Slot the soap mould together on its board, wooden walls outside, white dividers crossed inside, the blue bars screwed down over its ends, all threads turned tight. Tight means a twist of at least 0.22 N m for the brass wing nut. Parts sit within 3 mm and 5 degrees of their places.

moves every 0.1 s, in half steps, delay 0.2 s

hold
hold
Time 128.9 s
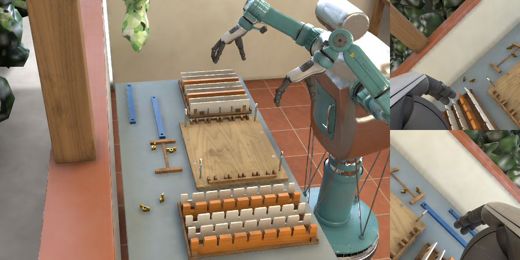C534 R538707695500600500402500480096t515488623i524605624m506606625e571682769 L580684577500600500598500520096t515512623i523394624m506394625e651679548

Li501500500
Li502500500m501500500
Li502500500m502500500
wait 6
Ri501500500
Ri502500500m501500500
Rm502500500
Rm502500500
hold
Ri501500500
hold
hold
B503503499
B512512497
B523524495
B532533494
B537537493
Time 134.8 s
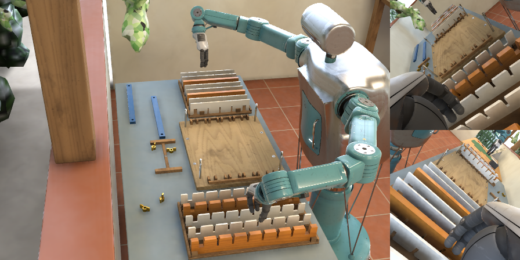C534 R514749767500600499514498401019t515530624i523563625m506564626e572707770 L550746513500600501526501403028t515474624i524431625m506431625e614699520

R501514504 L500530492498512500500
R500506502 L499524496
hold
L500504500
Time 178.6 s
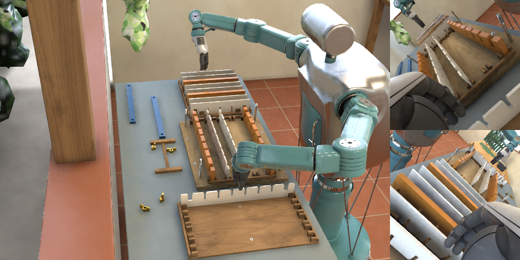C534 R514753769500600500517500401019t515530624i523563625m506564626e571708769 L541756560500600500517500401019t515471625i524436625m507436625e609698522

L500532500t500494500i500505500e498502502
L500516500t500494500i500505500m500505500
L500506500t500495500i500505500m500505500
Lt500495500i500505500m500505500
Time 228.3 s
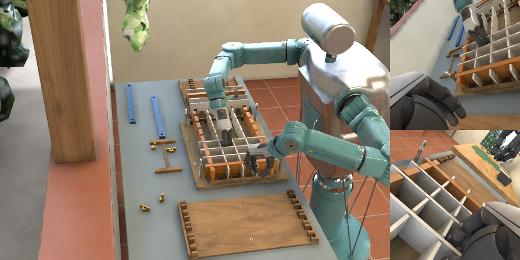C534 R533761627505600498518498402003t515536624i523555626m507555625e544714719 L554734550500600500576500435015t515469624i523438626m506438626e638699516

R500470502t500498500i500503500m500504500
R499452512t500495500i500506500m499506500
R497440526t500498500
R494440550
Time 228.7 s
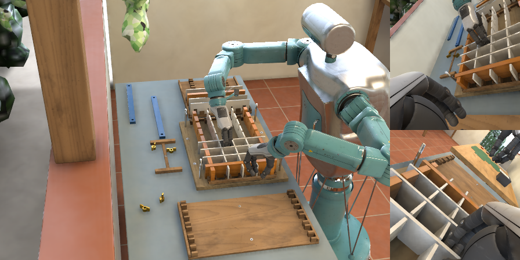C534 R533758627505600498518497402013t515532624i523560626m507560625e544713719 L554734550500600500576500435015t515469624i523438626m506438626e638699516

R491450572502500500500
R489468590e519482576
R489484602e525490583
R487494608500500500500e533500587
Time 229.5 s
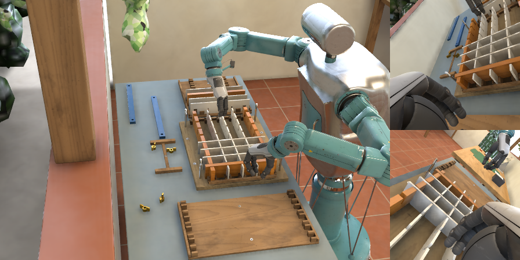C534 R529744659503600499517498402019t515530624i523564626m506564625e552707746 L554734550500600500576500435015t515469624i523438626m506438626e638699516

R487500610e548500561
R487500610e550500555
R487500610502500500500
R487500610502500502500
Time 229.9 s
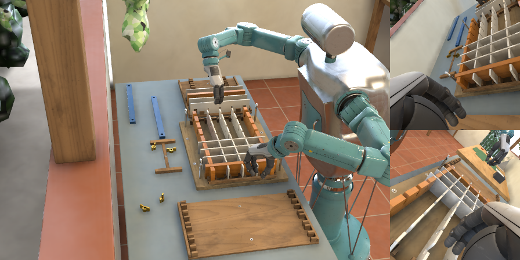C534 R526744685503600499517499402019t515530624i523564626m506564625e564708763 L554734550500600500576500435015t515469624i523438626m506438626e638699516

R487502608
R486508605
R487518601502502500500
R489526592
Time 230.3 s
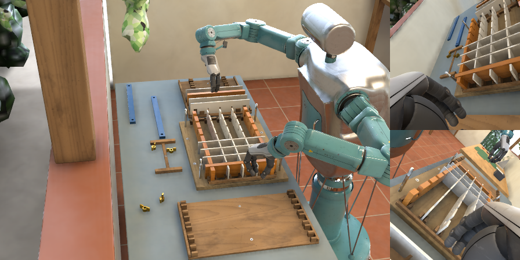C534 R523745708501600499517499402019t515530624i523564626m506564625e574708771 L554734550500600500576500435015t515469624i523438626m506438626e638699516

R492532578502500502500
R495530554
R495524534
R497514516
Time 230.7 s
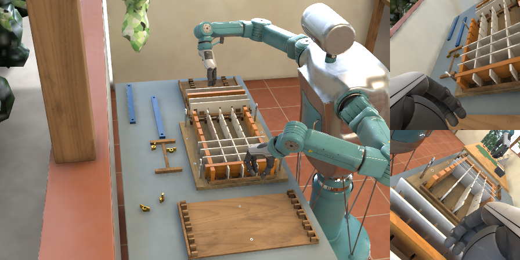C534 R521749725500600499517499401019t515530624i523564626m506564625e578709774 L554734550500600500576500435015t515469624i523438626m506438626e638699516

hold
hold
hold
R500508500
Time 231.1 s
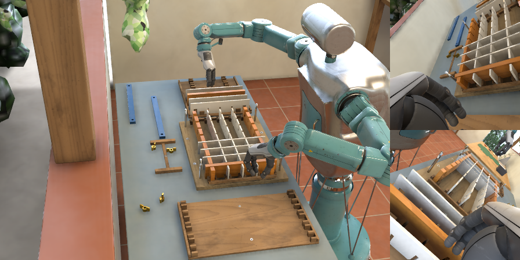C534 R521753730500600500517500401019t515530624i523564626m506564625e579710775 L554734550500600500576500435015t515469624i523438626m506438626e638699516

R502520500e503498503
R502536502e500502500
R500544502t500502500i500497500m500498500e500506500
R500542500t500505500i500495500m500495500
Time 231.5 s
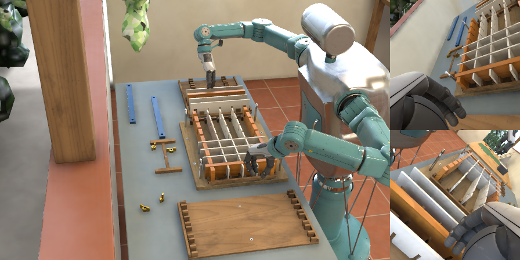C534 R521756730500600500517500401019t515530624i523564626m506564625e579710775 L554734550500600500576500435015t515469624i523438626m506438626e638699516

R500532500i500495500
R498520500t500504500i500494499m500496500
R500508498t500503500i500494500m500497501
Rt500503500i500495500m500497501
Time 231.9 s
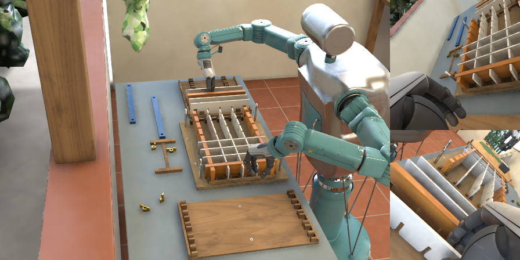C534 R521763730500600500517500401009t515534624i524559626m506557624e580711775 L554734550500600500576500435015t515469624i523438626m506438626e638699516

Rt500504500i500495500m500497501
Rt500502499i500498499m500500499
Rt501510497i499496498m500497498
Rt502517493i498493497m500494496
Rt502518493i498492497m500493496
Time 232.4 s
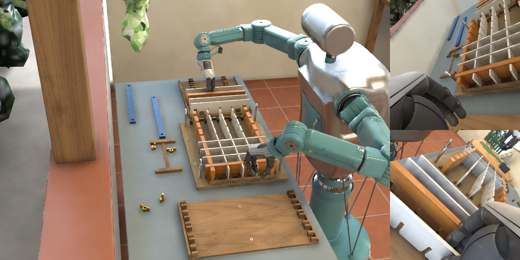C534 R521764730500600500517500401002t515536625i524554626m506554625e579711775 L554734550500600500576500435015t515469624i523438626m506438626e638699516

Rt502518493i498491496m499492496
R500496500
R500486500
R500466500
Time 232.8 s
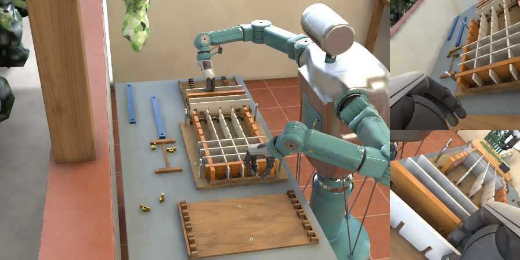C534 R521764730500600500517500401000t516539624i524553625m506553624e579711775 L554734550500600500576500435015t515469624i523438626m506438626e638699516

R500440500
R502420492
R502410480
R505416458
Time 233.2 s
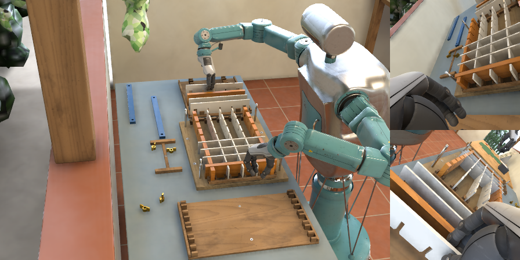C534 R521757730500600500517500401000t515539624i524553625m506553624e580710775 L554734550500600500576500435015t515469624i523438626m506438626e638699516

R507430436
R510450414
R511472400e468488477
R510488394
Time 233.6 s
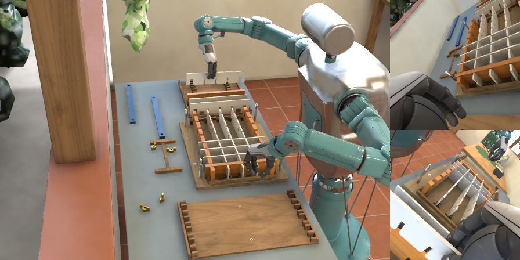C534 R522739721500600500517500401000t515539624i524553625m506553624e576706773 L554734550500600500576500435015t515469624i523438626m506438626e638699516

R511496390
R513498388
R513500390
R513500390498500502500e455492452
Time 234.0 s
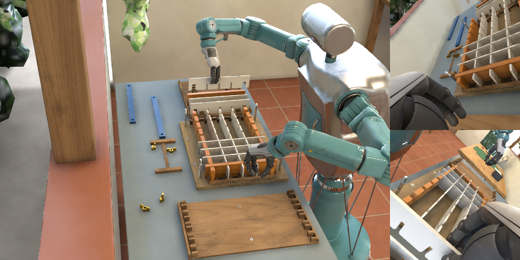C534 R524736699500600501517501401000t515539624i524553625m506553624e568705767 L554734550500600500576500435015t515469624i523438626m506438626e638699516

R513500388
R511498388500500502500
R513500390
R513502390
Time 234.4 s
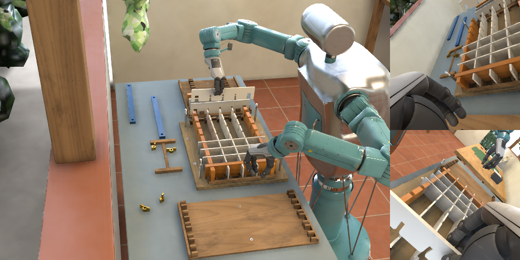C534 R527736673500600500517500401000t515539624i524553625m506553624e556704752 L554734550500600500576500435015t515469624i523438626m506438626e638699516

R513506392e464492427
R511516400e470494428
R510530414e477504436
R507536438498500502500
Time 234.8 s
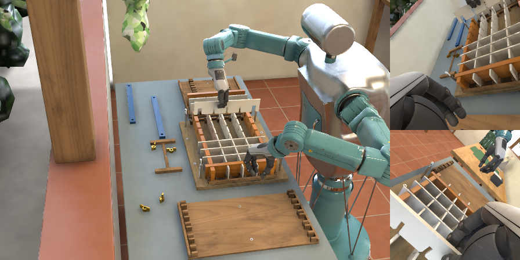C534 R530737650499600501517501401000t515539624i524553625m506553624e548702736 L554734550500600500576500435015t515469624i523438626m506438626e638699516

R504534464
R501522484
R499510496
R500502500
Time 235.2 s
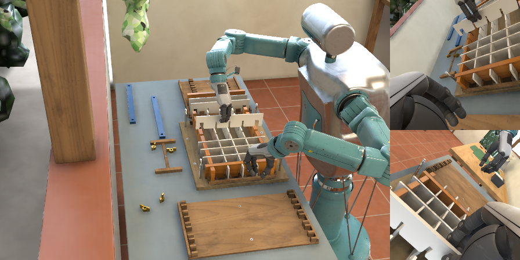C534 R531743638499600500517500401000t515539624i524553625m506553624e545705729 L554734550500600500576500435015t515469624i523438626m506438626e638699516

hold
hold
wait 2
R500504500500500498500
R500510500501500496500
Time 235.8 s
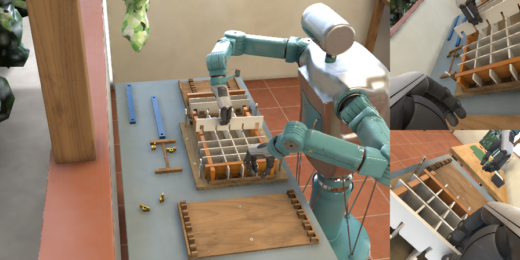C534 R531744638499600500517500401000t515539624i524553625m506553624e545705729 L554734550500600500576500435015t515469624i523438626m506438626e638699516

R500518500501498496500
R500524500501498496500
R500530500
R498536500
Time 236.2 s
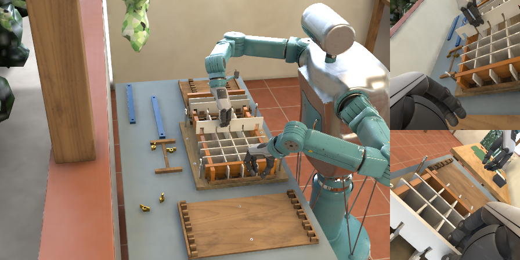C534 R531747638501600500518500402000t515539624i524553625m506553624e545707729 L554734550500600500576500435015t515469624i523438626m506438626e638699516

R500534500
R500530500
R500532500
R500534500
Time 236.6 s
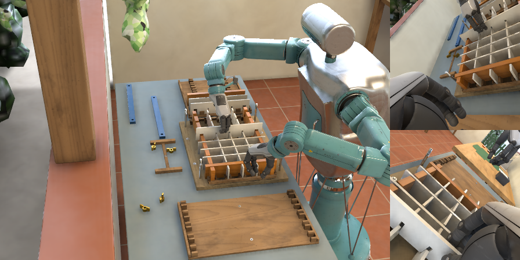C534 R531755638502600500518500402000t515539624i524553625m506553624e545711729 L554734550500600500576500435015t515469624i523438626m506438626e638699516

R500530500
R500524500e502506502
R500514500
hold
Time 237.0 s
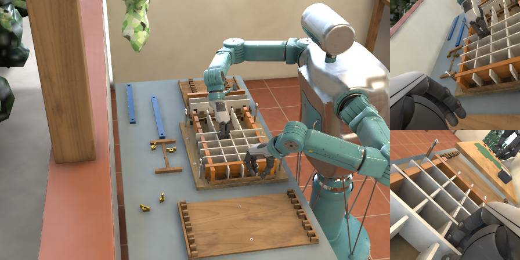C534 R531761638502600500518500402000t515539624i524553625m506553624e546714729 L554734550500600500576500435015t515469624i523438626m506438626e638699516

hold
Rt500509497i499496499m500496498
R500500500t499500500i500500501m500499500
Rt500499500i500501500m500501500
Rt500499500i500501499m500502500
Rt500498500i500502499m500502500
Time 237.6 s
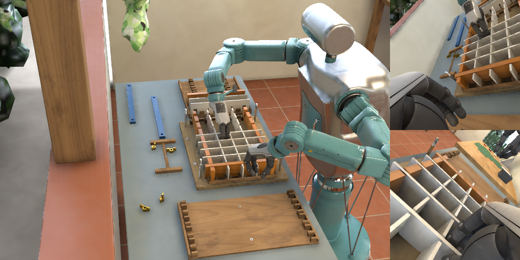C534 R531761638502600500518500402002t515537624i524554626m506554625e546714729 L554734550500600500576500435015t515469624i523438626m506438626e638699516

R500498500t500498500i500503500m500503500
R500486500t500495500i500506500m500506500
R499470504t500497500i500504500m500504500
R499450514t500493500i500508500m500508500
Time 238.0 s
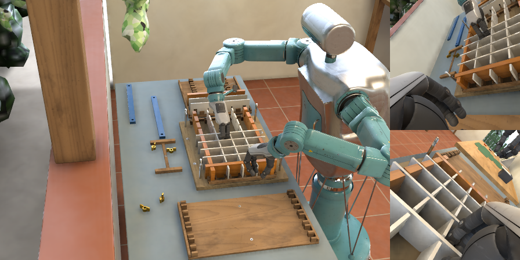C534 R531761638502600500518500402007t515535624i524557625m506557625e546714729 L554734550500600500576500435015t515469624i523438626m506438626e638699516

R496438528t500493500i500508500m500508500
R495440552
R492450574e520476559
R491468592m500501501e529484574
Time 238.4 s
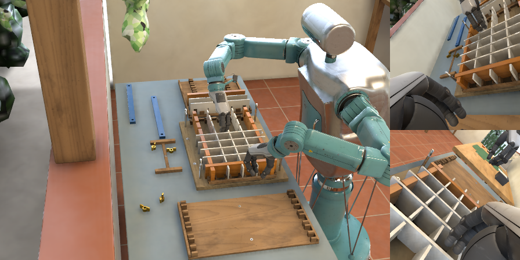C534 R530749644501600500518500402025t515527624i524567625m506567625e547709734 L554734550500600500576500435015t515469624i523438626m506438626e638699516

R488484604e537494577
R487496610500502500500e543502579
R489500612e547504575
R489500612e549504568
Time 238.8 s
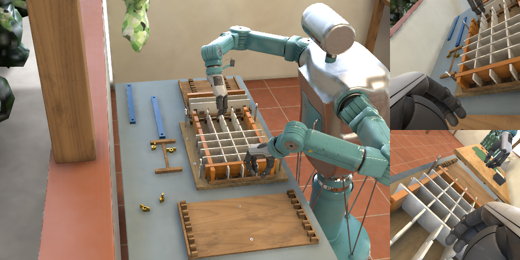C534 R528744665501600500517499401027t515526624i524568625m506568626e554707750 L554734550500600500576500435015t515469624i523438626m506438626e638699516

R489500612e549500559
R487500612502500500500
R487502612
R489508608
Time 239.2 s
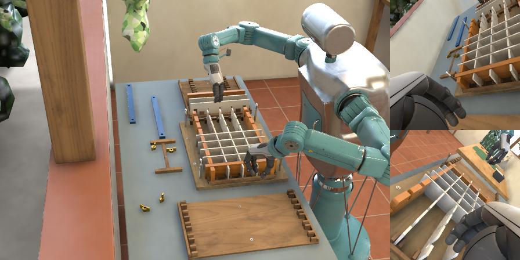C534 R526744686501600499517499401027t515526624i524568625m506568626e563708761 L554734550500600500576500435015t515469624i523438626m506438626e638699516

R490516604
R488528594
R490534578
R494530556
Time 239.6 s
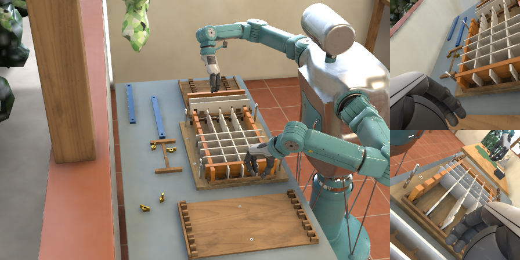C534 R523748711501600499517499401027t515526624i524568625m506568626e575709772 L554734550500600500576500435015t515469624i523438626m506438626e638699516

R496522536
R499512516
R499506506
hold
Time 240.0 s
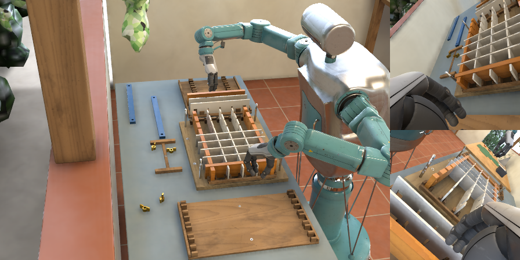C534 R522752719501600500517499401027t515526624i524568625m506568626e577710773 L554734550500600500576500435015t515469624i523438626m506438626e638699516

hold
R500500498
R500504498
R500514500
R500528502e505498503
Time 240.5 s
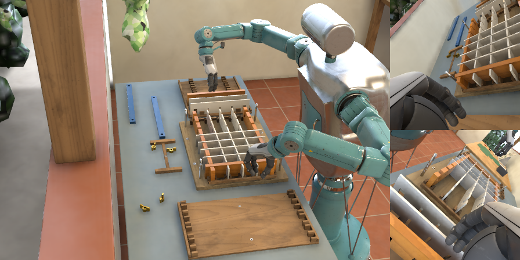C534 R522753720501600500517500401027t515526624i524568625m506568626e577710773 L554734550500600500576500435015t515469624i523438626m506438626e638699516

R500540502
R500542502t500504501i500497501m500494500
R500538500
R500526500t500505500i500496500m500494499
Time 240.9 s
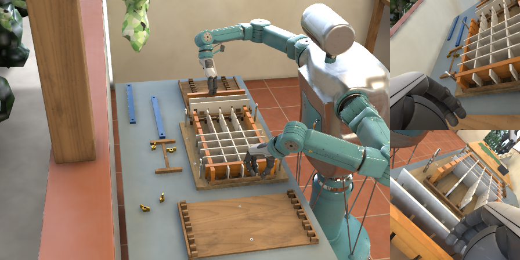C534 R522758720501600500517500401027t515526624i524568625m506568626e578710774 L554734550500600500576500435015t515469624i523438626m506438626e638699516

Rt500506500i500494500m500494500
Rt500506500i500494500m500495500
Rt500505500i500494500m500501500
Rt500501499i500494499
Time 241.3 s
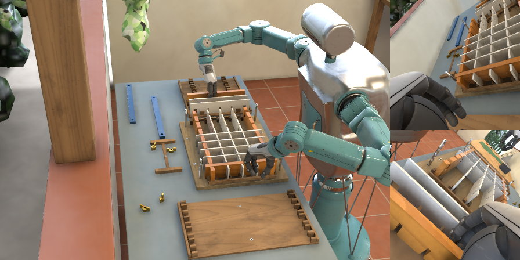C534 R522763720501600500517500401016t515531625i524563626m506561625e578712774 L554734550500600500576500435015t515469624i523438626m506438626e638699516

Rt500506498i499497499m500496499
Rt501516495i498493497m500491497
Rt503525491i498489496m500487495
Rt503527489i498487495m499487494
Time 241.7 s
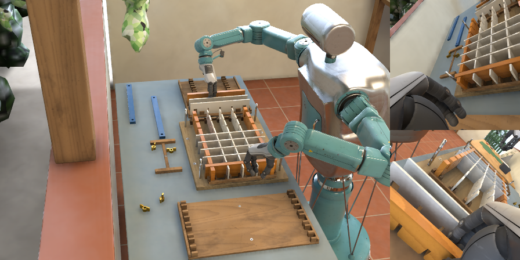C534 R522764720501600500517500401011t515533625i524559626m506560625e578712774 L554734550500600500576500435015t515469624i523438626m506438626e638699516

hold
R500490500i497487495
R500476500
R500450500
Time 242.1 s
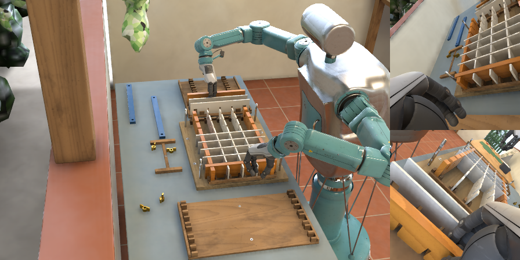C534 R522764720501600500517500401008t515536624i524559626m506559625e578712774 L554734550500600500576500435015t515469624i523438626m506438626e638699516

R501428496
R501412484
R503408468500500500500
R504420442500500502500
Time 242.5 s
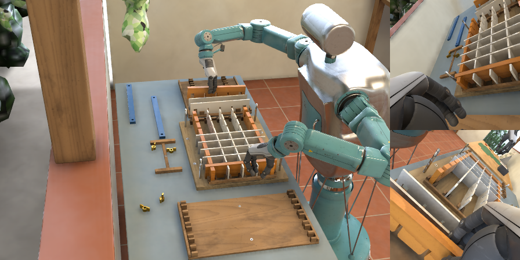C534 R522752719500600500517500401008t515536624i524559626m506559625e577709773 L554734550500600500576500435015t515469624i523438626m506438626e638699516

R505440419e465480474
R504466403e458484467
R506484393
R507498389500500502500
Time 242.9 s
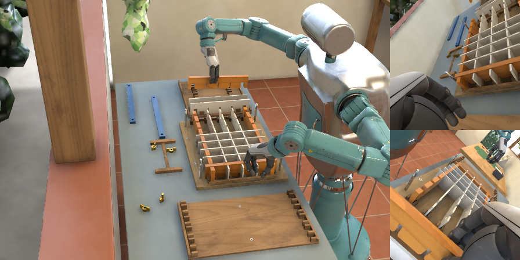C534 R523738708499600500517500401008t515536624i524559626m506559625e572706770 L554734550500600500576500435015t515469624i523438626m506438626e638699516

R507506391
R506522403
R506534422498500502500e469508463
R505536450e482508478
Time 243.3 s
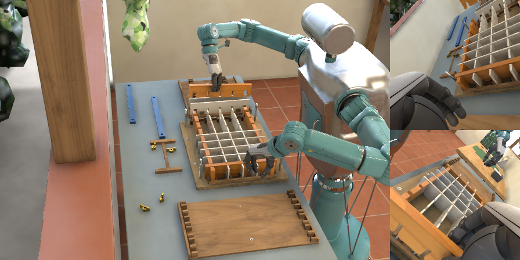C534 R524737683499600501517501401008t515536624i524559626m506559625e560706758 L554734550500600500576500435015t515469624i523438626m506438626e638699516

R501528474
R501518488
hold
hold
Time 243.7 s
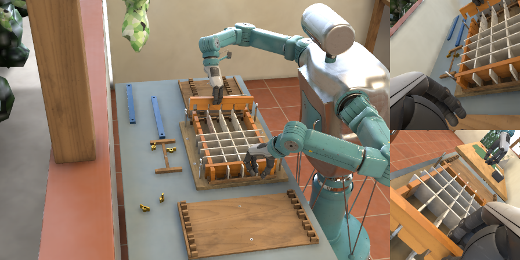C534 R525743674498600500517500401008t515536624i524559626m506559625e558707755 L554734550500600500576500435015t515469624i523438626m506438626e638699516

hold
hold
hold
R500498502
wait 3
